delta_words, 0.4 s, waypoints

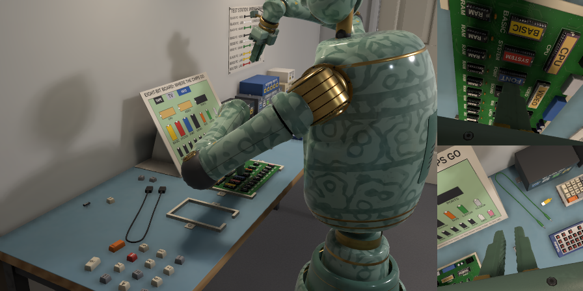R 135 239 1606, -30 91 30, 65 -3 76, 14. L 70 537 1245, 12 96 25, -88 -1 47, 0. Base. Camera 574, 0 34 94, 100 0 0

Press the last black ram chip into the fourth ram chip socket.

R down 1 tipaway 0 L left 38 up 37 near 15 tipnear 1 ccw 8 open 30 B500500500
